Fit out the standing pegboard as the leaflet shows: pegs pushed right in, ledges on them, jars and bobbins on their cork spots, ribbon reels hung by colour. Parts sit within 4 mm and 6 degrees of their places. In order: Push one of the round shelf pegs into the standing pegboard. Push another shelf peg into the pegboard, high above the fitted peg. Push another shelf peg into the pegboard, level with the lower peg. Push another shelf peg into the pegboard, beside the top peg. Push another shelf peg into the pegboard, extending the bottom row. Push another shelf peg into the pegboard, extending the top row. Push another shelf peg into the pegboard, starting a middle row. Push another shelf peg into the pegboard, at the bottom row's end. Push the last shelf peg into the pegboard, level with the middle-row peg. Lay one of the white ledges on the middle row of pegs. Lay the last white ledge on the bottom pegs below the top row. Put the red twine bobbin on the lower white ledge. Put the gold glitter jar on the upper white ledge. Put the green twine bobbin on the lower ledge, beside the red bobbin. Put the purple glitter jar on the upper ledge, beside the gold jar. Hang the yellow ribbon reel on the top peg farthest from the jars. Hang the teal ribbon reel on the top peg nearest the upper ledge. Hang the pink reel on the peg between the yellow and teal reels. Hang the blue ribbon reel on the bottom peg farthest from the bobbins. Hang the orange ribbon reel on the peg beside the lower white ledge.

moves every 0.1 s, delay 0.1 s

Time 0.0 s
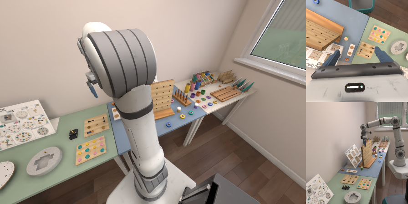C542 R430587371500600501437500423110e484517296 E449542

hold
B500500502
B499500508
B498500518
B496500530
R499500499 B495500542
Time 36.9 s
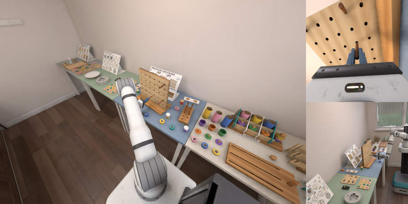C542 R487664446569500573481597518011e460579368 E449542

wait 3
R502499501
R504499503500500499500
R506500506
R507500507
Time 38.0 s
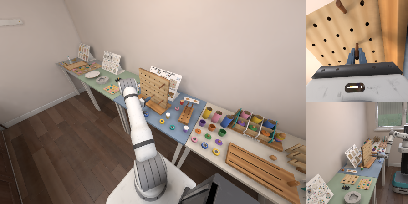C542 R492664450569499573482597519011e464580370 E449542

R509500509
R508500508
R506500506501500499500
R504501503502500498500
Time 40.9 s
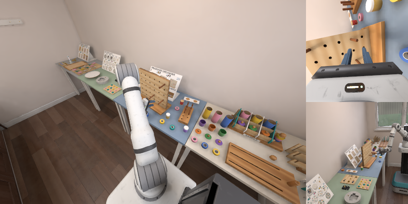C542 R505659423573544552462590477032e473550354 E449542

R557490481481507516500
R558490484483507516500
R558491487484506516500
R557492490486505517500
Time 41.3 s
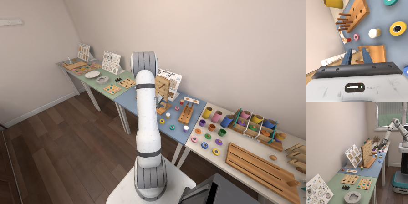C542 R534655416560575528437566459032e494538344 E449542

R556494493487504516500
R553495496489503516500
R550498497490502516500
R551500498491501517500
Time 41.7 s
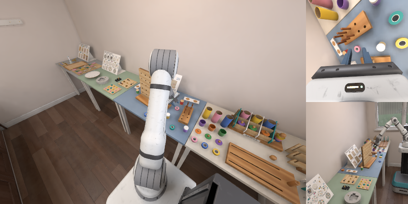C542 R554653414544589514424545454032e510537340 E449542

R552503500492500518500
R552508502493499519500
R551514503493497521500
R542520503494496519500
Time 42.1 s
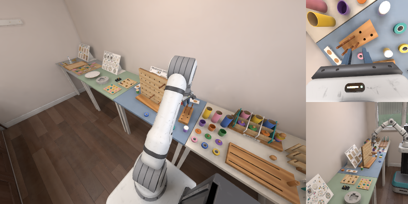C542 R577656414516599504415516449032e529547345 E449542

R529525502496497515500
R515523501498498509500
R506516501499499504500
R501509500
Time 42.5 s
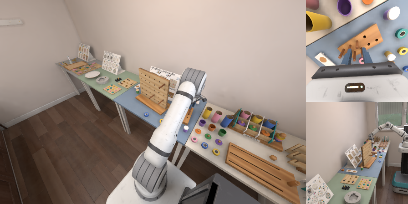C542 R586666414500600500416500446032e540559349 E449542

hold
hold
hold
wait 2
R500503500
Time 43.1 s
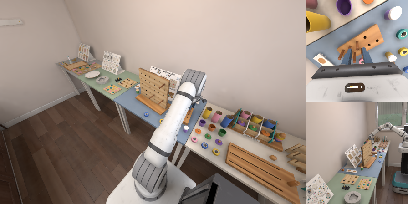C542 R586666414500600500416500446032e540559349 E449542

R500507500
R500513500
R499517500
R499520500501500499500
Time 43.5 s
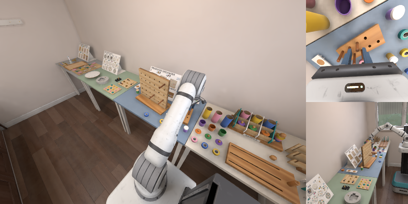C542 R586673414500600500416500446032e541561351 E449542

R499520500
R500517500
R500513500
R500509500
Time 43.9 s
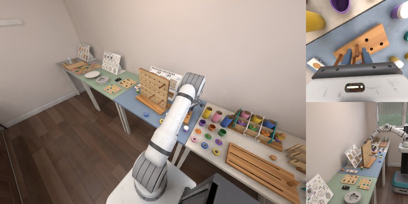C542 R585680414501600501416501446032e542565353 E449542

R500504500
R500501500
R500500500500500500468
hold
hold
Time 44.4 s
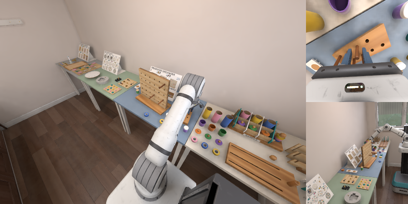C542 R586680414501600501416501446032e543566353 E449542

hold
hold
hold
hold
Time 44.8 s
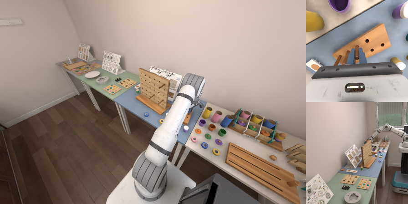C542 R585680414501600501416501446011e543566353 E449542

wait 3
R500496500
R500491500
R500483500
R499476499500500499500
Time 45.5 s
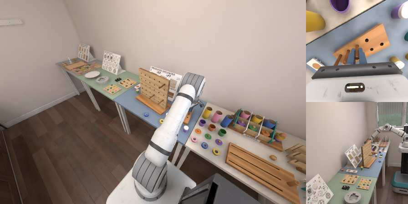C542 R585677414501600501416501446011e542563352 E449542

R495468498501501495500
R489461496502501489500
R479456496504501483500
R468455497506500479500
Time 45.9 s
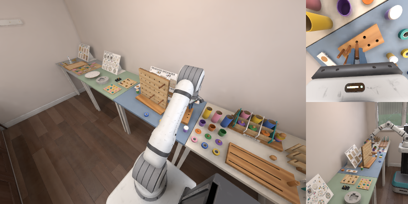C542 R581661413516599504416516447011e532549346 E449542

R458459500508499477500
R451465503509498478500
R447472504511497480500
R446477505512497481500
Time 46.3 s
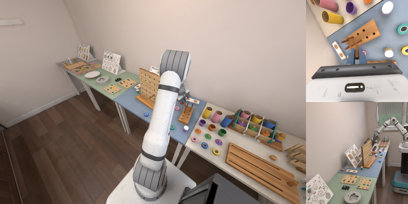C542 R560645414547586518429549450011e511534336 E449542

R444479505513496483500
R442481506515495484500
R440482506517495485500
R439482506518494485500
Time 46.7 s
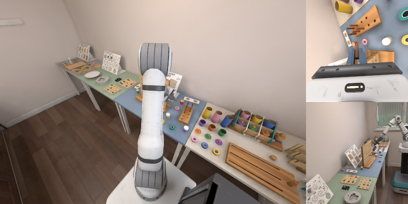C542 R534636416564566539447575459011e495529331 E449542

R439482507520494486500
R441482509522494487500
R445482511523494488500
R451481514523495489500
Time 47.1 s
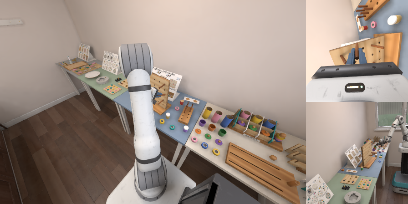C542 R508628420570536561467593482011e480531333 E449542

R463481520524496490500
R475481525523496492500
R489484528519497494500
R501488526513498496500
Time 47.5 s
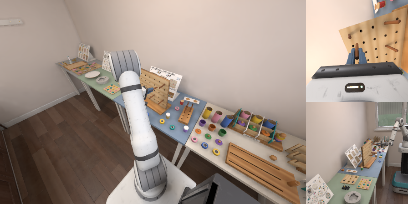C542 R496621430569506572479597512011e472538341 E449542

R507494519507499497500
R507498511
R504499504
hold
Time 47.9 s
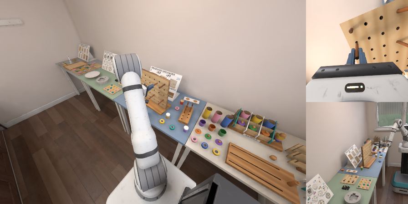C542 R498619436569500573482597518011e473541344 E449542

R501500500
hold
hold
hold
R501500501
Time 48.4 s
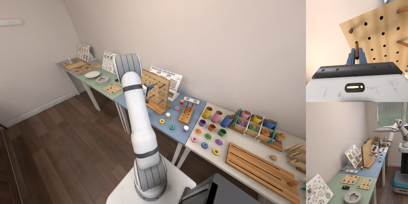C542 R499619436569500573482597518011e473541345 E449542

R503499504501500500500
R505499506
R507500507
R507500508
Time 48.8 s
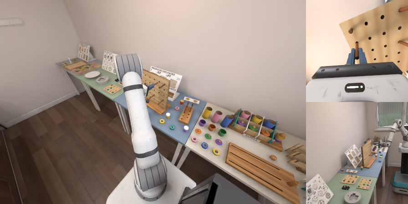C542 R500619438569499573482597518011e474542346 E449542

R507500508
R507500508
R508500508
R509500509
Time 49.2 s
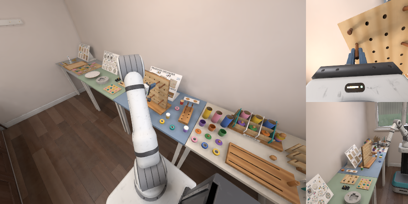C542 R503619441569499573482597518011e476543348 E449542

R509500509
R506500506501500499500
R503501503502500498500
R501501502502500498500
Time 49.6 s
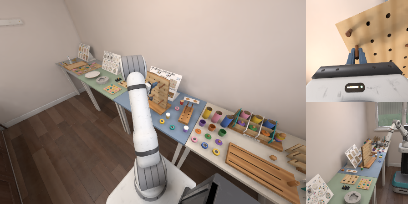C542 R506619444569497573483597520011e478544350 E449542

R501500501502500498500
R501500501
hold
hold
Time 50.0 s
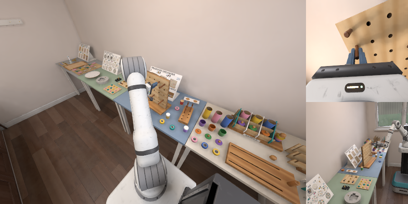C542 R506619444569495573485596521011e478545351 E449542

R501500501500500500517
hold
hold
hold
R500499500
